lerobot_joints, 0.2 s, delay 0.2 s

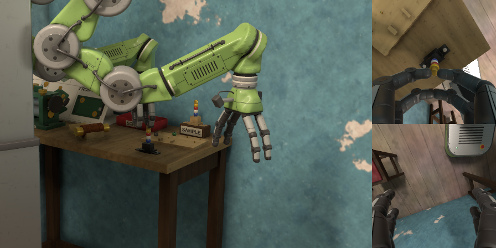R joints 33 -42 85 74 106 164 -17, 347 -370 981, 0 0 -100, 0 100 0, 126, tips 18 -74 147, 18 74 147, -18 74 147, -18 -74 147. L joints -5 -41 86 58 134 128 -151, 418 169 900, 0 0 -100, -35 -94 0, 7, tips 18 12 131, 18 -12 131, -18 -6 131, -18 6 130. Torso joints 758. Base. Camera -628 -1428 1395, 59 77 -24, 80 -60 3
{"right_j1.pos": 32.9, "right_j2.pos": -41.5, "right_j3.pos": 85.2, "right_j4.pos": 74.4, "right_j5.pos": 105.6, "right_j6.pos": 164.1, "right_j7.pos": -17.3, "right_grip.pos": 100, "right_thumb_x.pos": 18.4, "right_thumb_y.pos": -73.8, "right_thumb_z.pos": 146.7, "right_index_x.pos": 18.4, "right_index_y.pos": 73.7, "right_index_z.pos": 146.7, "right_middle_x.pos": -18.4, "right_middle_y.pos": 73.7, "right_middle_z.pos": 146.7, "right_ring_x.pos": -18.4, "right_ring_y.pos": -73.7, "right_ring_z.pos": 146.7, "left_j1.pos": -4.8, "left_j2.pos": -41.3, "left_j3.pos": 85.6, "left_j4.pos": 57.8, "left_j5.pos": 134.3, "left_j6.pos": 127.8, "left_j7.pos": -151.5, "left_grip.pos": 6, "left_thumb_x.pos": 18.4, "left_thumb_y.pos": 11.7, "left_thumb_z.pos": 130.7, "left_index_x.pos": 18.4, "left_index_y.pos": -11.6, "left_index_z.pos": 130.6, "left_middle_x.pos": -18.4, "left_middle_y.pos": -5.6, "left_middle_z.pos": 130.6, "left_ring_x.pos": -18.4, "left_ring_y.pos": 5.8, "left_ring_z.pos": 130.4, "t1.pos": 757.6, "forward.pos": 0.0, "left.pos": 0.0, "turn_left.pos": 0.0}

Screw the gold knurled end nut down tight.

{"right_j1.pos": 32.9, "right_j2.pos": -41.5, "right_j3.pos": 85.2, "right_j4.pos": 74.4, "right_j5.pos": 105.6, "right_j6.pos": 164.1, "right_j7.pos": -17.3, "right_grip.pos": 100, "right_thumb_x.pos": 18.4, "right_thumb_y.pos": -73.8, "right_thumb_z.pos": 146.7, "right_index_x.pos": 18.4, "right_index_y.pos": 73.6, "right_index_z.pos": 146.7, "right_middle_x.pos": -18.4, "right_middle_y.pos": 73.6, "right_middle_z.pos": 146.7, "right_ring_x.pos": -18.4, "right_ring_y.pos": -73.6, "right_ring_z.pos": 146.7, "left_j1.pos": -5.0, "left_j2.pos": -40.9, "left_j3.pos": 84.9, "left_j4.pos": 58.4, "left_j5.pos": 134.0, "left_j6.pos": 128.3, "left_j7.pos": -147.4, "left_grip.pos": 6, "left_thumb_x.pos": 18.4, "left_thumb_y.pos": 12.7, "left_thumb_z.pos": 130.6, "left_index_x.pos": 18.4, "left_index_y.pos": -12.6, "left_index_z.pos": 130.5, "left_middle_x.pos": -18.4, "left_middle_y.pos": -6.7, "left_middle_z.pos": 130.6, "left_ring_x.pos": -18.4, "left_ring_y.pos": 6.8, "left_ring_z.pos": 130.4, "t1.pos": 757.5, "forward.pos": 0.1, "left.pos": -0.1, "turn_left.pos": 0.0}
